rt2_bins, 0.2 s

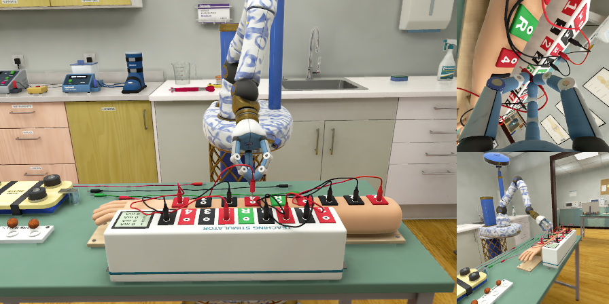R 595 22 959, 76 4 -65, 65 3 76, 5, tips 0 -15 147, 9 4 143, -6 3 142. Base. Camera 1356 -24 1297, -94 -1 -34, -1 100 -2

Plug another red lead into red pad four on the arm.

0 128 128 128 128 128 128 255 128 126 128 128 128 128 128 127 128 128 128 128
